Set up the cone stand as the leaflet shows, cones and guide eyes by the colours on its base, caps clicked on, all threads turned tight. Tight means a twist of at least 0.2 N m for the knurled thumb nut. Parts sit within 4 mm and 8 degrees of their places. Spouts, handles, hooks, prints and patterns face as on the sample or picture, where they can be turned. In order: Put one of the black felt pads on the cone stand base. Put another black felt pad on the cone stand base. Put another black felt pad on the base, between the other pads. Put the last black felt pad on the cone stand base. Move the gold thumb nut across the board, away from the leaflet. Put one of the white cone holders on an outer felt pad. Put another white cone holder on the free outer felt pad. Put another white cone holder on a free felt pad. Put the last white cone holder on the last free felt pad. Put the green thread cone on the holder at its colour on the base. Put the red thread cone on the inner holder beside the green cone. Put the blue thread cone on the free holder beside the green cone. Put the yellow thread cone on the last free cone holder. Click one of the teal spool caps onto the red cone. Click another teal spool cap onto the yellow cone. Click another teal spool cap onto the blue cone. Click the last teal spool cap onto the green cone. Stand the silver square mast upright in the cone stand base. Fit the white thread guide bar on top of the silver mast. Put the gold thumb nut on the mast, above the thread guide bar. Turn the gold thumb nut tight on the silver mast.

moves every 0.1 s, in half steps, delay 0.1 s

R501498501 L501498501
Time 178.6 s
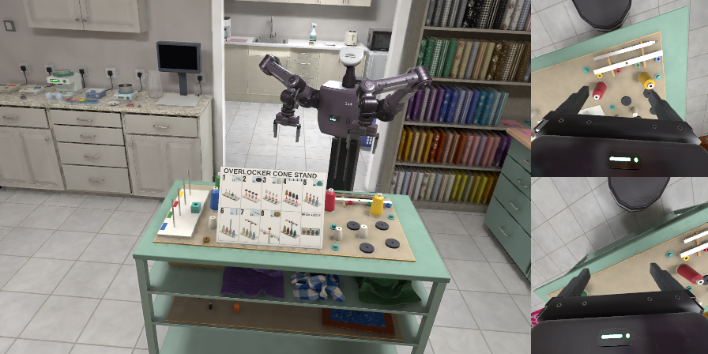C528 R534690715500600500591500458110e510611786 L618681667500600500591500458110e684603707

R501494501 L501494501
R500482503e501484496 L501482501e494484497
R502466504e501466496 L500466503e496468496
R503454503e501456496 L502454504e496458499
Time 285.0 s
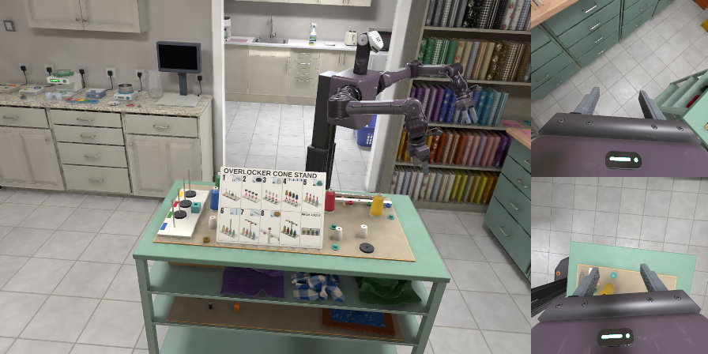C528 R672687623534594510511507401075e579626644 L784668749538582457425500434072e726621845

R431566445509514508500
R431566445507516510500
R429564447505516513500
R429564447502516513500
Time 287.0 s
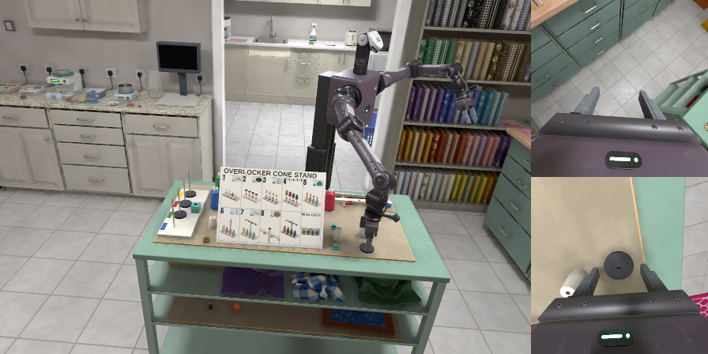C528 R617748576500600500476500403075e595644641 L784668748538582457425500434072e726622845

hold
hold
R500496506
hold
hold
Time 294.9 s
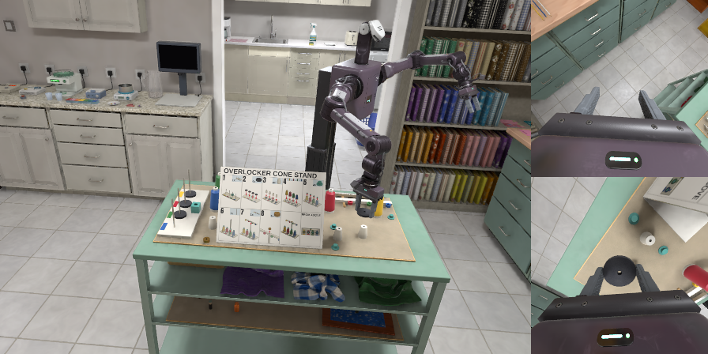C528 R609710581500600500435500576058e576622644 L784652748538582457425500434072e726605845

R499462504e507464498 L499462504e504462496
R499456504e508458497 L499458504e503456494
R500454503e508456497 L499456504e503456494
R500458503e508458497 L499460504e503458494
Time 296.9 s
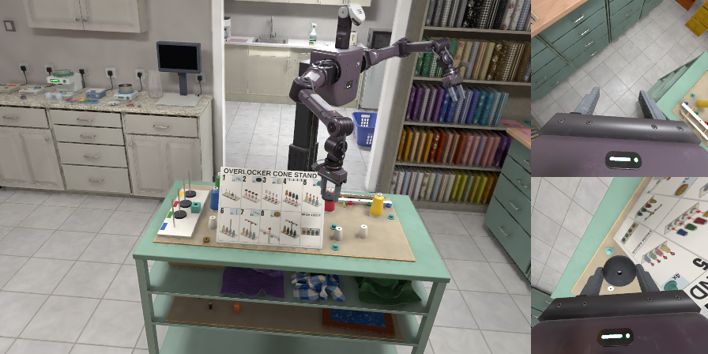C528 R562696582500600500440500580058e534607647 L747637739536582455421500438072e696591839

B449465484
B451467485
B455470487
B461474488
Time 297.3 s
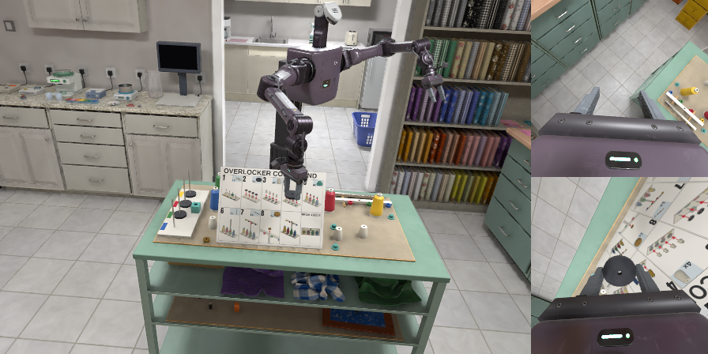C528 R524697585500600500444500583058e502607651 L716637732533582453418500442072e673591835

B468478490
B477484493
B487491496
B495496498
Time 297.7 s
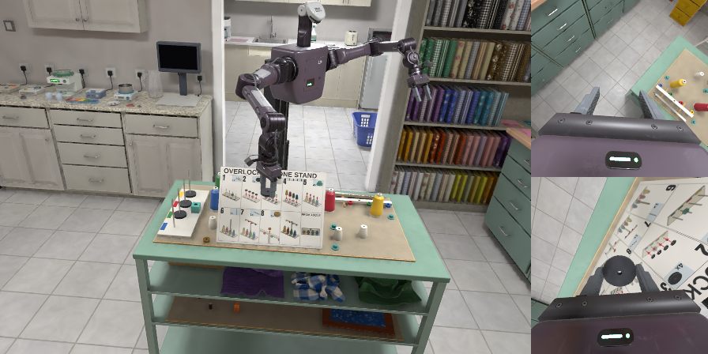C528 R510697587501600500445500584058e487607654 L705637730533582452417501444072e661591833

B494495498
B487488496
B477480493
B468473490
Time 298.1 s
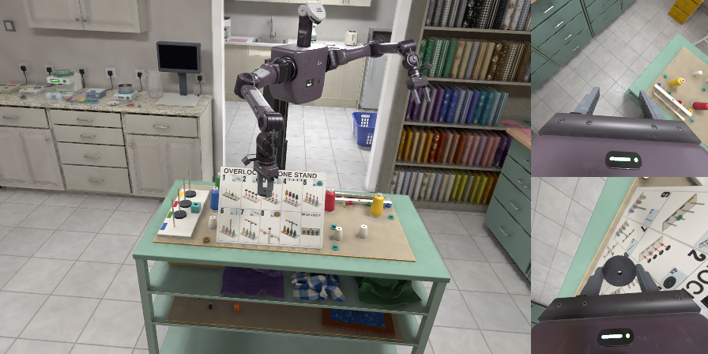C528 R504696587499600500446500584058e477607655 L701639728531582452416499445072e655591832

B461466488
B456462486
B453460485
B453459485
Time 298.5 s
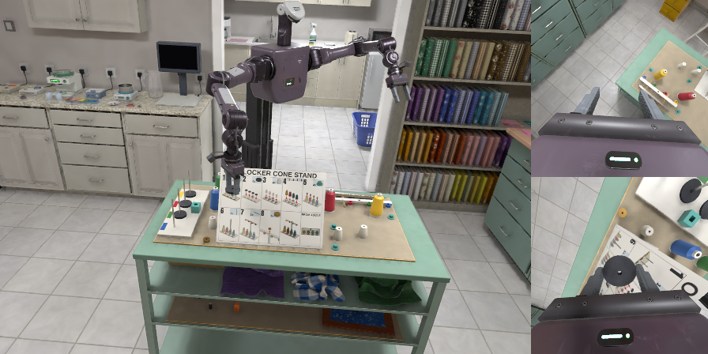C528 R467696589500600500450500587058e447607658 L670637722530582451414500449072e632591828

B453459486
B454460486
B458463486
B463468487
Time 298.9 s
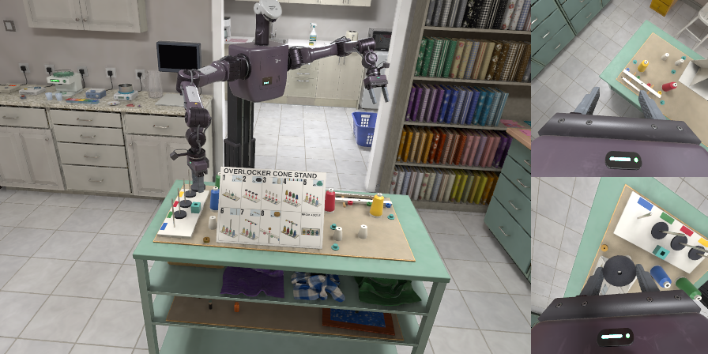C528 R433697593500600500454500589058e415607662 L641637717527582450412500452072e607591824

B469474490
B476480493
B485487496
B494494498
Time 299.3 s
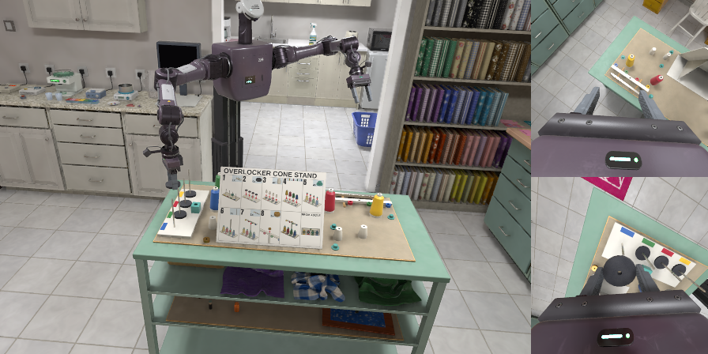C528 R413696596500600500456500590058e398607666 L624637715526582449411500455072e594591822

hold
hold
hold
hold
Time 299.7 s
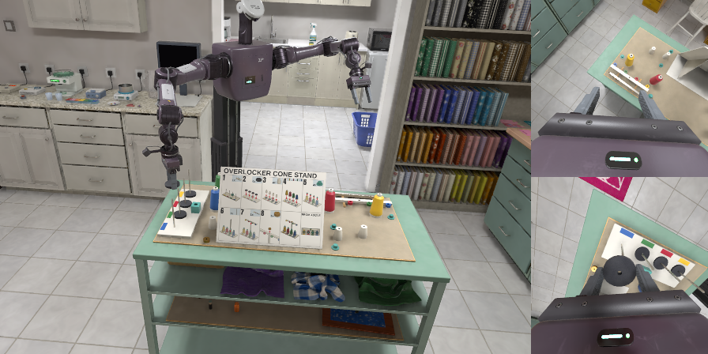C528 R415696596500600500456500590058e398607665 L626638714526582449411500455072e594591822

hold
hold
hold
hold
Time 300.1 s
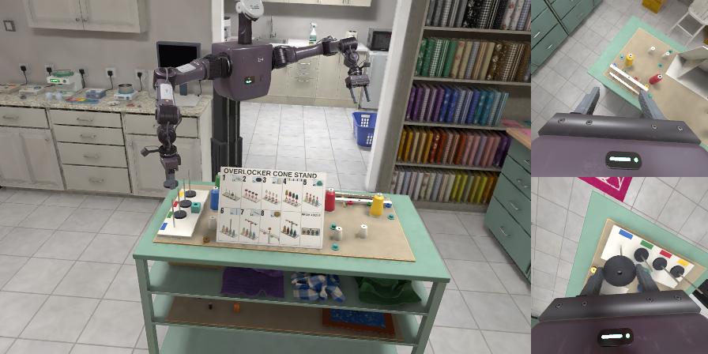C528 R413696596500600500456500590058e398607666 L625637714526582449411500455072e594591822

hold
R500504506500496500500
R499512507500490500500
R496526510500480500500
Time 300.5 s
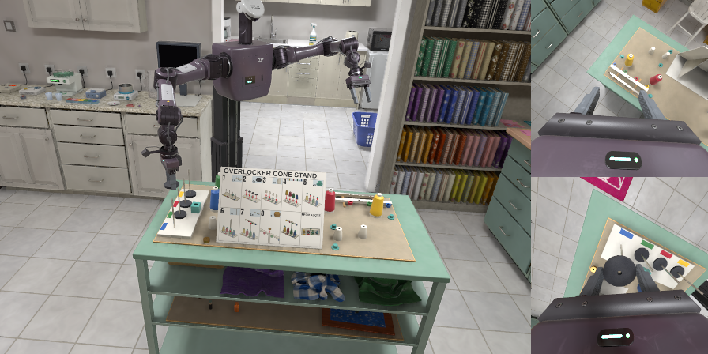C528 R413698596500600500453500588058e398608666 L625638714526582449411500455072e594591822

R497540509500474500500
R499548507500482500500
R502546504500492500500
R502532504
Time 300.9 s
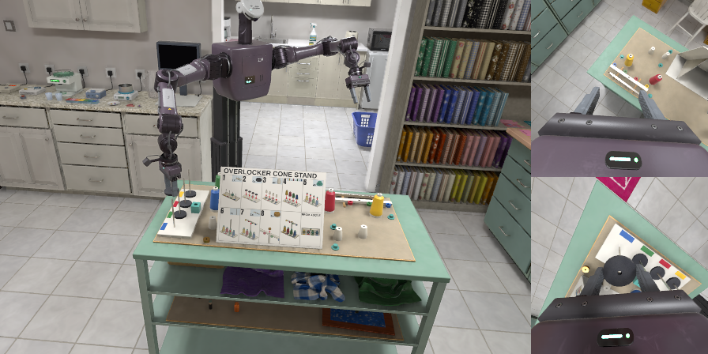C528 R413709597500600501441499581058e400610665 L625638714526582449411500455072e594591822

R500514503497498500500
hold
R500496506500500500500
hold
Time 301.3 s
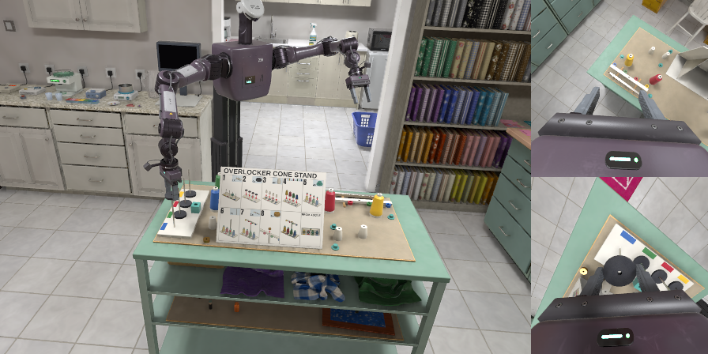C528 R413710597500600500441500581058e400611665 L625637714526582449411500455072e594591823

hold
hold
R500498503
hold
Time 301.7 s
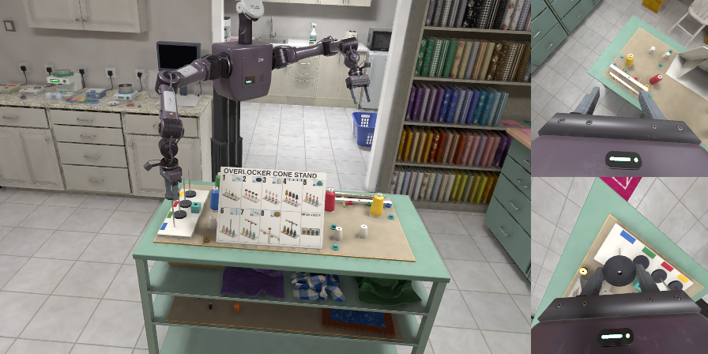C528 R413710597500600500441500581058e400611664 L625638714526582449411500455072e594591822

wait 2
R499500504
R496504504
R497508503
R500508503499500499500
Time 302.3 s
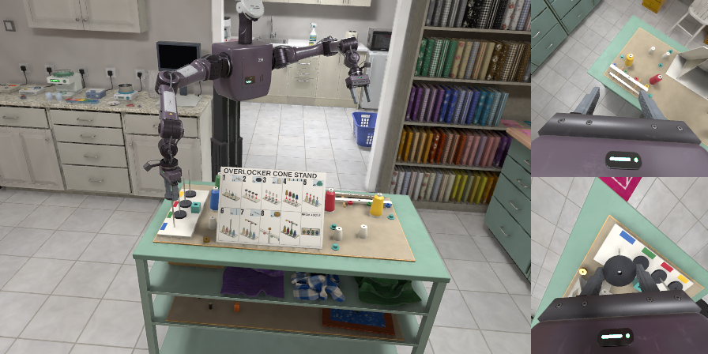C528 R412711597500600500441500581058e400611664 L625638714526582449411500455072e594591822

R500508503
R499508504
R502508504
R500510503
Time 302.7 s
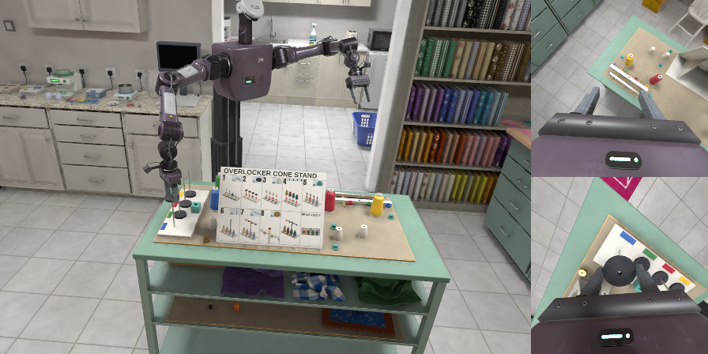C528 R413714597500600500441500581058e401612664 L625637714526582449411500455072e594591822

R500512503
R499512504
hold
R500500503
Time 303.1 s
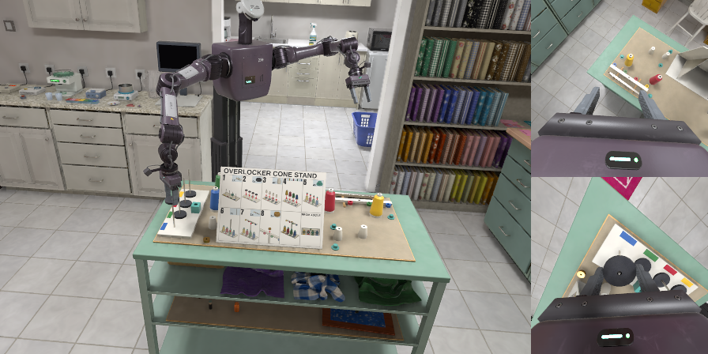C528 R412717597500600500441500581058e402613664 L625638714526582449411500455072e594591822

hold
R502498504
hold
R500502503499500501500
R500506503497500506500
R500514503493500510500
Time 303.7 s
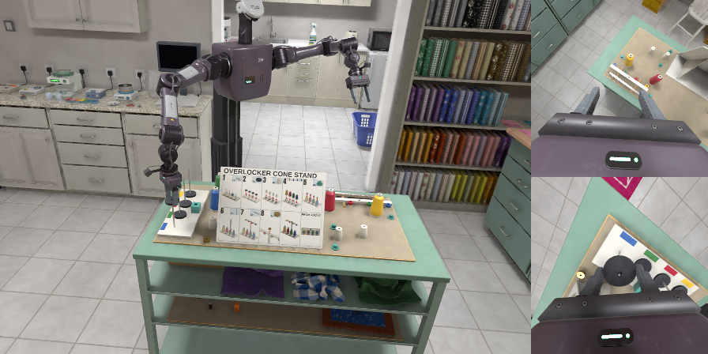C528 R412718597499600499441500581058e402614664 L625637714526582449411500455072e594591822

R500520503488500516500
R497526503484500523500
R497530503481500526500
R500534503479500527500
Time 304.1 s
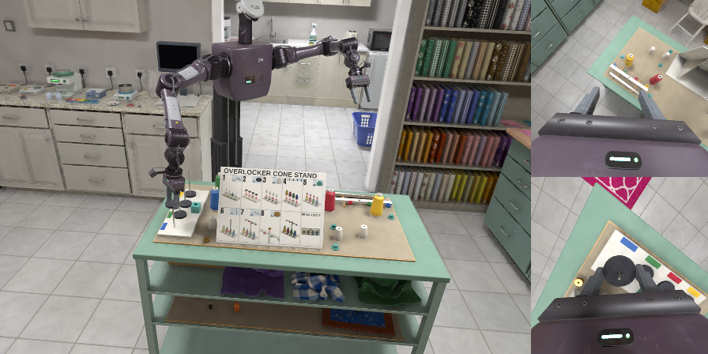C528 R412723597485598489441500581058e401615664 L625637714526582449411500455072e594591822

R500534503481500526500
R499538501482500522500
R499546501488500516500
R500554503497500506500
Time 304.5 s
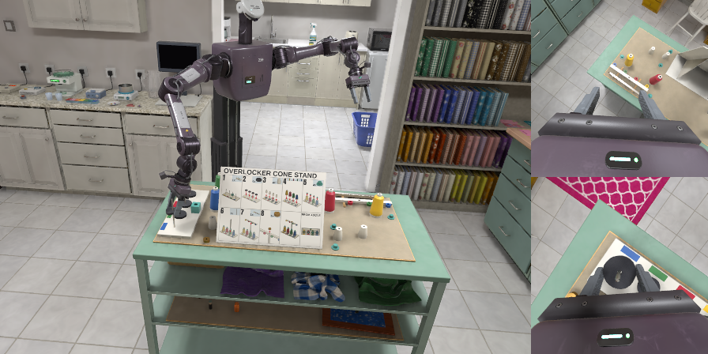C528 R412732597468592476441500581058e406620662 L625638714526582449411500455072e594591822

R500558503504500496500
R500550503504500493500e538530492
R501540501
R501528501 L499498504
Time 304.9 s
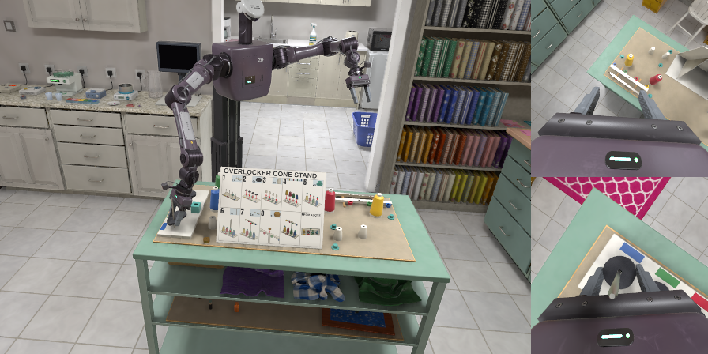C528 R412744597470593478441500581058e414626661 L625638714526582449411500455072e594591822

R502516504499500499513
R499506504
R500502503500500500500
hold
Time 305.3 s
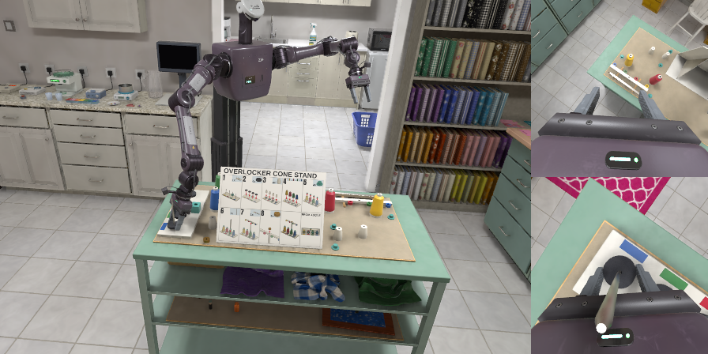C528 R412748597470593477441501581057e415629661 L625637715526582449411500455072e594591823

hold
hold
hold
hold
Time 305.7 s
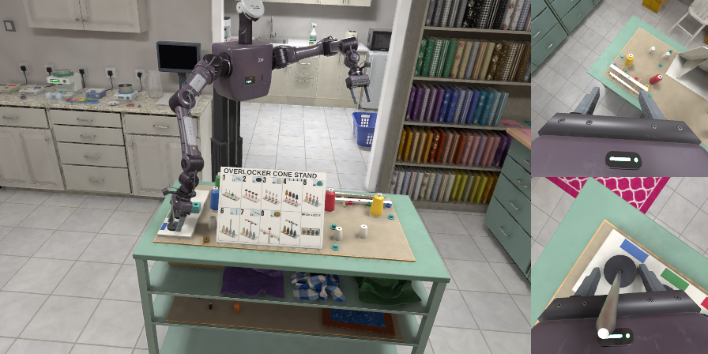C528 R412748597470593478441500581071e415629661 L625637714526582449411500455072e594591823

R500480503
R500458503
R497428503
R499406504
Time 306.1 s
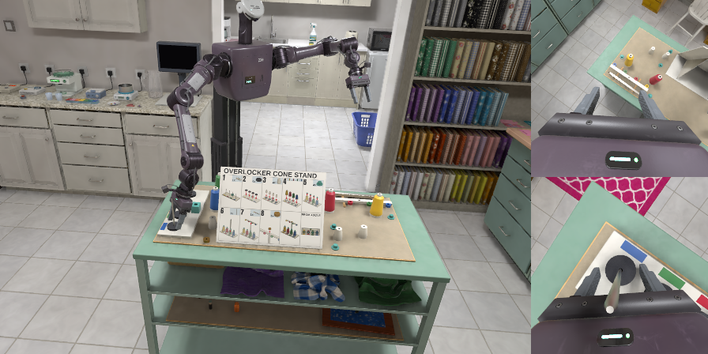C528 R412739597470593478441500581071e410622662 L625638714526582449411500455072e594591823

R500394503500498500500
R504392501501492499500
R511400497506482497500
R520412491507472496500
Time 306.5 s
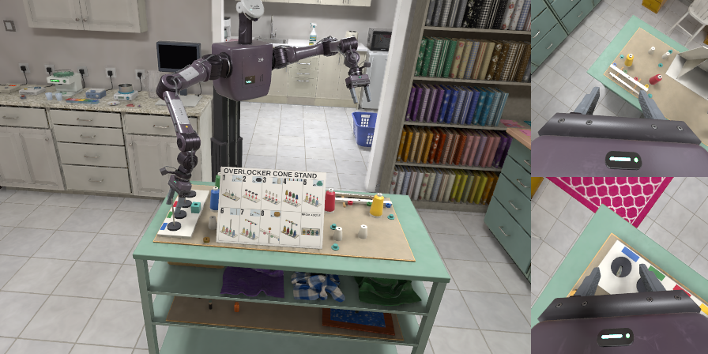C528 R413719597472593477437501578071e398612666 L625637715526582449411500455072e594591822

R524438489507466496500
R524464489507464496500
R524478489507462496500
R522482491506462494500
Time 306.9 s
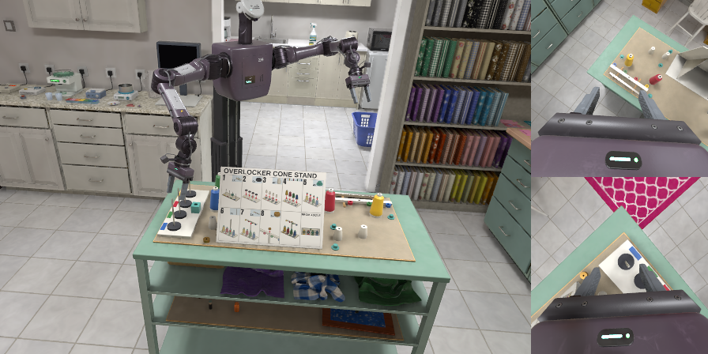C528 R418707594481595476419499559071e395609668 L625637714526582449411500455072e594591822

R525482491504464496500
R525480491501464496500
R525480491501462496500
R525482491501462496500
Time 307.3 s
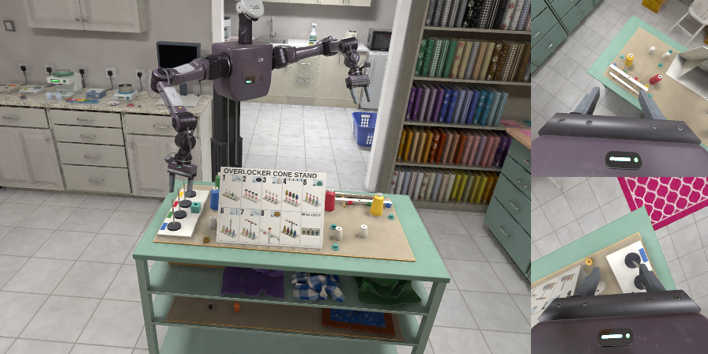C528 R424704591492596475406501533071e394608668 L625637714526582449411500455072e594591822

R525482491500464494500
R524482489498464496500
R524480489498462496500
R525480491497462494500
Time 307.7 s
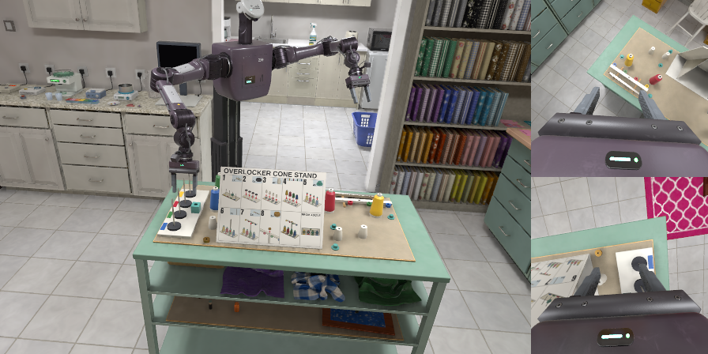C528 R429700589502597474400504505071e394608669 L625637714526582449411500455072e594591822

R525480491494464494500
R524480492493464496500
R524480492493462496500
R525480491493462496500
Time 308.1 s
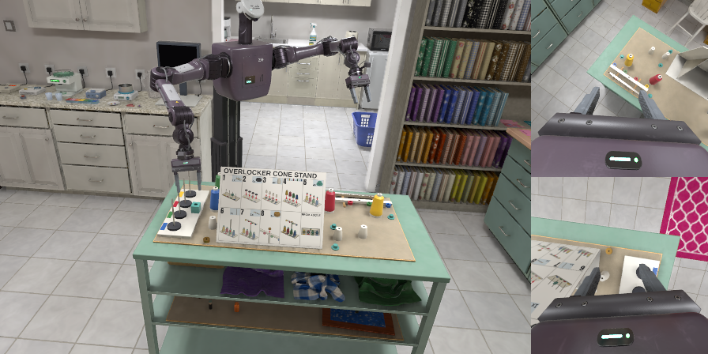C528 R435696586514595472403507476071e393608669 L625637714526582449411500455072e594591822

R525480491493464496500
R525480491491464495500
R525480491490464496500
R524480489487464496500
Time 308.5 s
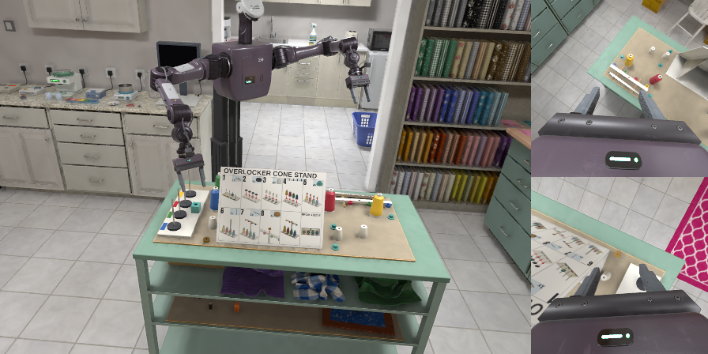C528 R441692583526593472416507446071e393607669 L625637714526582449411500455072e594591822

R525480491487464496500e507494496
R524480492487466496500e508492494
R525478491487466496500
R521480492487468496500
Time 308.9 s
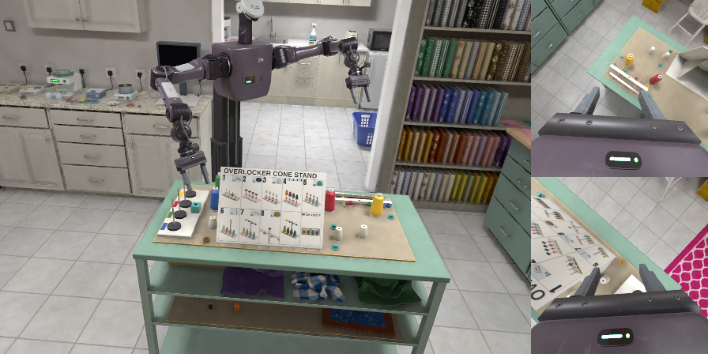C528 R447688580536589472434503425071e394606668 L625637714526582449411500455072e594591822

R515484495490476496500
R511490500493486499500
R506494500496494499500
hold
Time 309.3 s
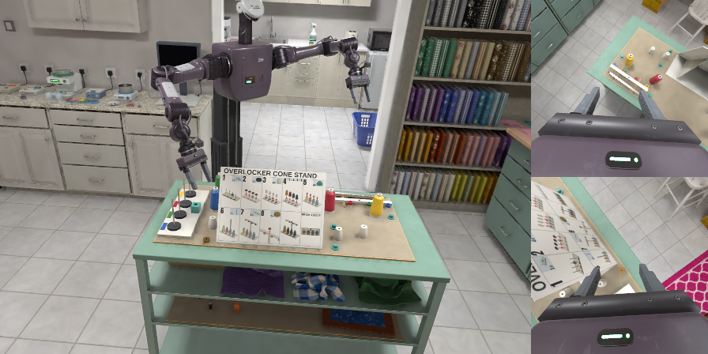C528 R449686579541587472444500417071e394606668 L625637714526582449411500455072e594591822

hold
hold
R500502506 L500502503
R500512506e507514496 L500512503e501514493
R500526503e507530496 L500528503e500530494
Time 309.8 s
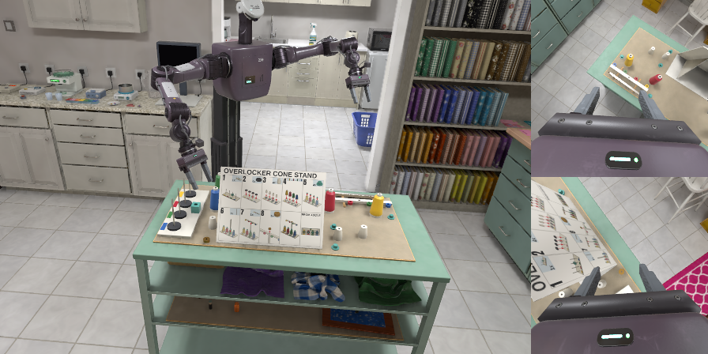C528 R449687579542586472444500417071e394607668 L625638714526582449411500455072e594592822

R500538503e507542496 L502542504e501540496
R500546503e508540494 L500550503e501542496
R500544503e508538494 L499544504e501538496
R500532503e507538496 L499536504e501536496
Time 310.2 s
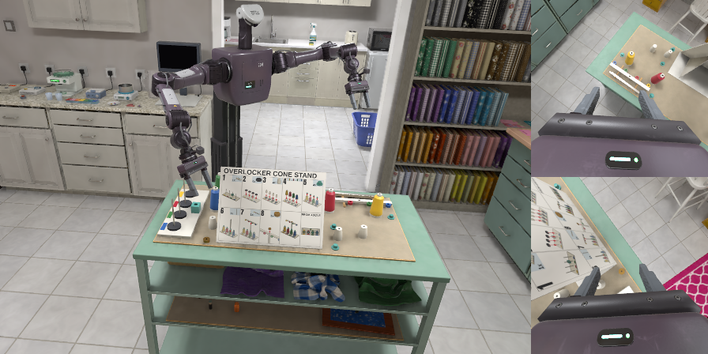C528 R449697579542587472444500417071e395616668 L625648714526582449411500455072e594601823

R499526504e506532497 L499526504e500530494
R499532504e507534496 L499534504e500534494
R500534503e507540496 L500538503e501540493
R500538503e507540496 L500540503e501540493
